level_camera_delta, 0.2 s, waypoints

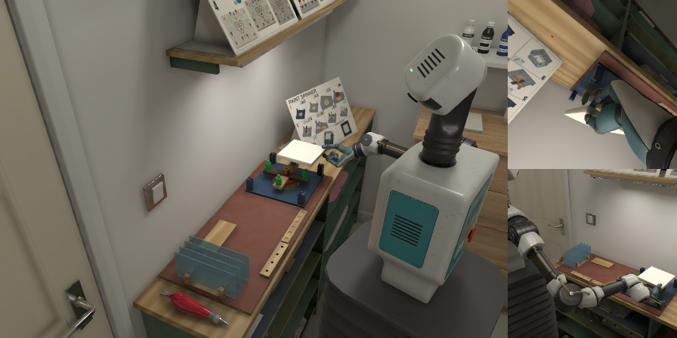R 278 817 1420, -87 -12 48, -14 99 -1, 3, tips 16 35 123, 16 61 124, 7 45 62, -10 43 56, -22 41 51. Base. Camera 970, -1 54 84, 100 1 0

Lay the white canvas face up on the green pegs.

R466504494501495505497t504517493i502487496r500500500l500500500 B500500500
